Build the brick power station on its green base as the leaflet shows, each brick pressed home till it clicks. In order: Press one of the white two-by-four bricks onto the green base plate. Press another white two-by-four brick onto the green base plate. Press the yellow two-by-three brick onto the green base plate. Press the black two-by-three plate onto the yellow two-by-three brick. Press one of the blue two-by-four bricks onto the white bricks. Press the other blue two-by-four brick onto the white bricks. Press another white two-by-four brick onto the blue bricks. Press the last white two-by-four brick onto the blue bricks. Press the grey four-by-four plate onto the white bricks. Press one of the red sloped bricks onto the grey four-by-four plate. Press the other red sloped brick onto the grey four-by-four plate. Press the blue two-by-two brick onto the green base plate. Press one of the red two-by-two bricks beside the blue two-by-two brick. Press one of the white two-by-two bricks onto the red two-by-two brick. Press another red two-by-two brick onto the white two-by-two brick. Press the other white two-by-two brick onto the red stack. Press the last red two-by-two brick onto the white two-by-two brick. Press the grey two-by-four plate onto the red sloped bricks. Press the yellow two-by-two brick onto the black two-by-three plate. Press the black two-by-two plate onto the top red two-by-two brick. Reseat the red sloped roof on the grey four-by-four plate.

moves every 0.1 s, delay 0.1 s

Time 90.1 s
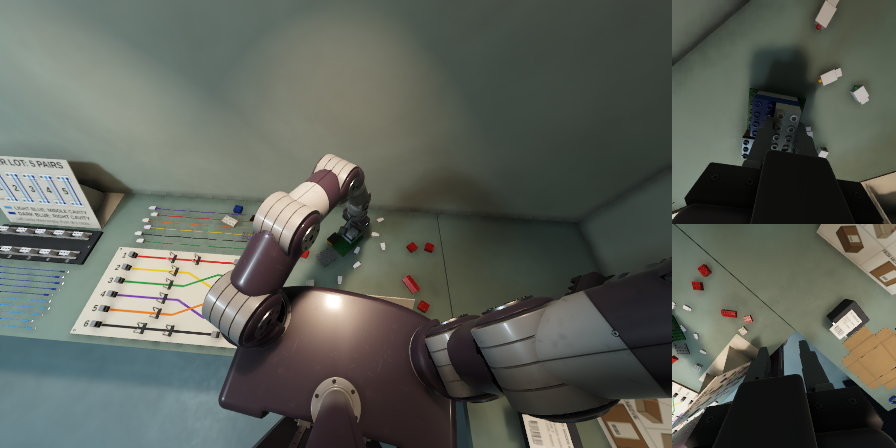C560 R619638271500600500574500433042e569535256 L521722366500600501570501429030e503605336 E512560

hold
L499513499
L499507499
L499502499
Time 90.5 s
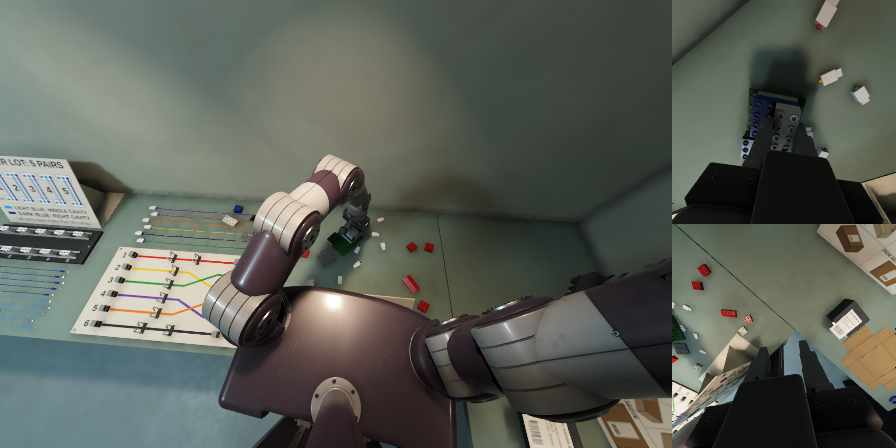C560 R619638272500600500574500433042e569535256 L521722366500600501570501429030e503605336 E512560

L499501499
hold
hold
L498500498499500500540
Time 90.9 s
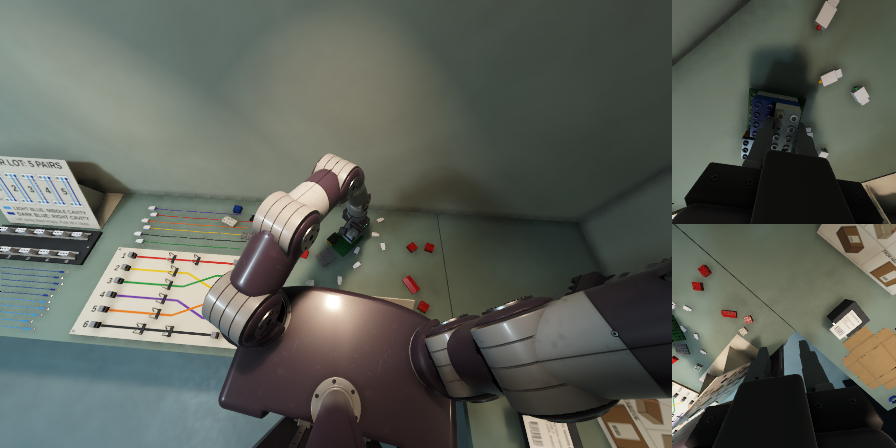C560 R619637271500600500574500433042e568535255 L521722365500600501570500429030e502604335 E512560

L498500498499500500540
L499501499500500500540
L499500500500500500515
L499499499
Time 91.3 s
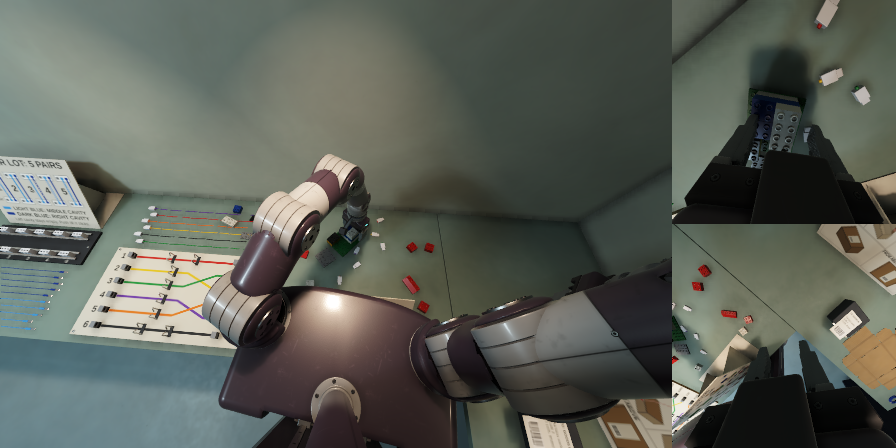C560 R619637271500600500574500433042e568535255 L521723365500600500570500429078e502605335 E512560

hold
L499497499
L499489499
L496481500
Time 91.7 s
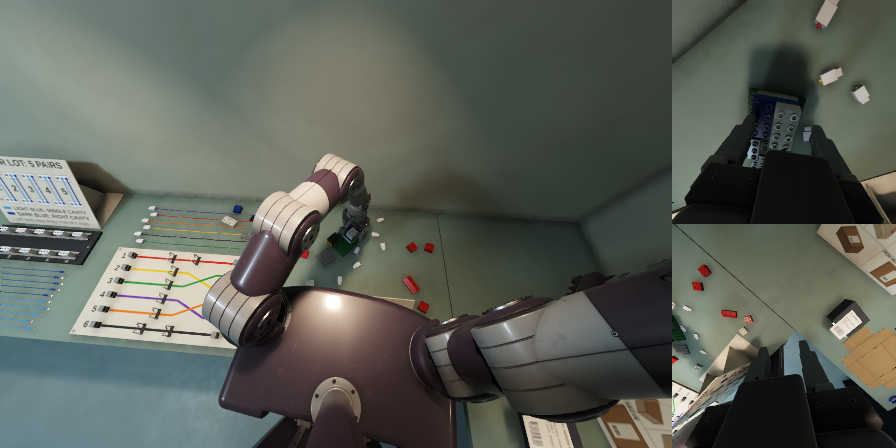C560 R619637271500600500574500433042e568535255 L521721365500600500570500429078e502603334 E512560

L482480502501499499500
L465485504501498499500
L453492505500497499500
L448497506500496499500
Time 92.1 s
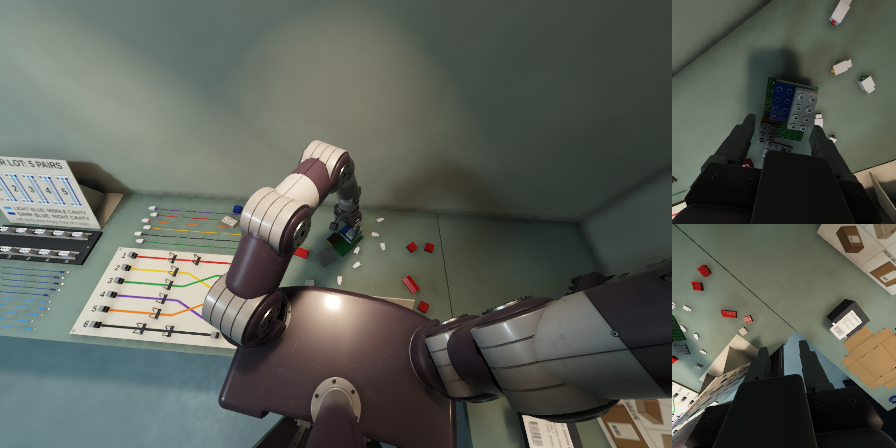C560 R619638271500600500574500433042e568535255 L508714367501600501572500431078e493595337 E512560

L447499507501496500500
L446500507501496500500
Re500501500 L447500506501496500500e464496511
L447500506501496500500
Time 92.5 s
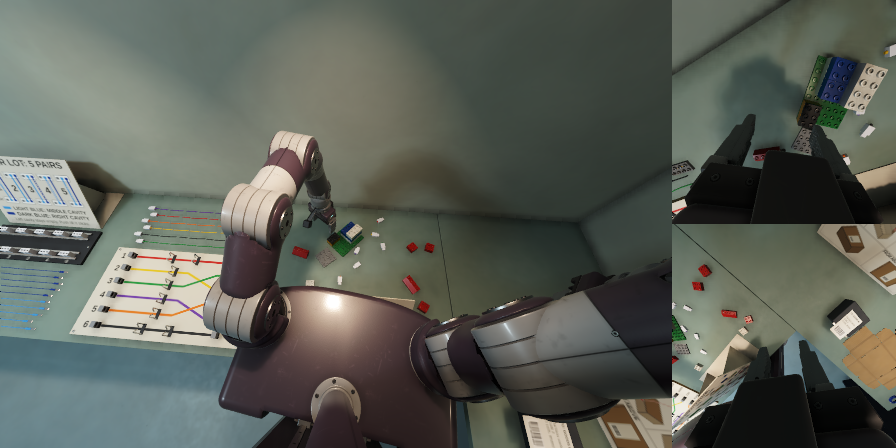C560 R619637271500600500574500433042e568535255 L488714370503600502576499435078e482593340 E512560

L446500507501496500500
L446500507501496500500
L447500507502496500500
L447501507502497500500
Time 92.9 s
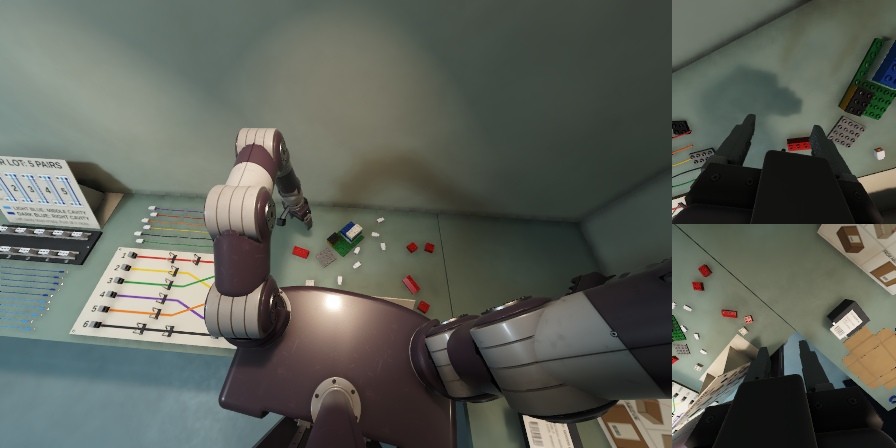C560 R619637271500600500574500433042e568535255 L462714373504600504580500440078e461592343 E512560

L447501506501497500500
L446501507501496500500
L446501507501496500500
L447501507501496500500
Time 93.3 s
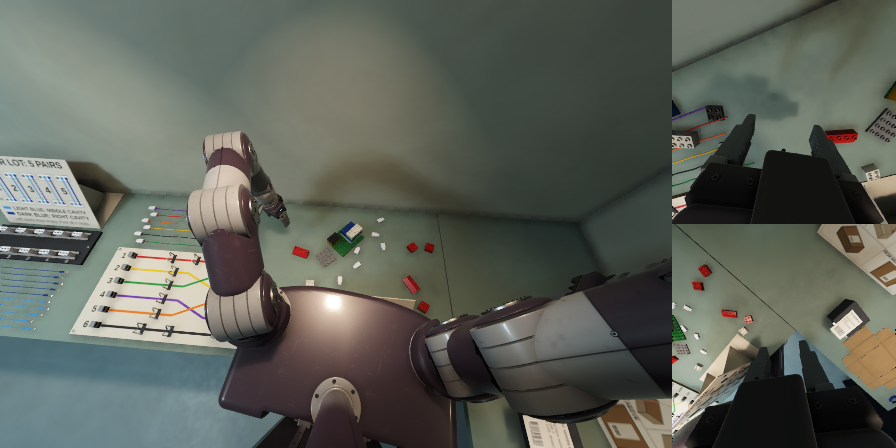C560 R619637271500600500574500433042e568535255 L439715377505600506583499444078e444595342 E512560

L447502506501496500500
L447503507502496500500
L447504507502496500500
L447504507502496500500
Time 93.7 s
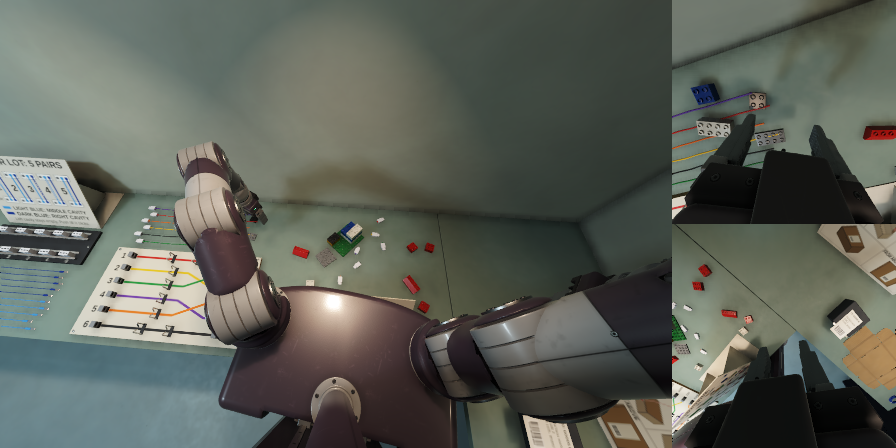C560 R619637271500600500574500433042e569535255 L416716380506600508586499449078e430602339 E512560

L447505507502496500500
L448506506501496501500
L454508506501497501500
L463510505501498500500
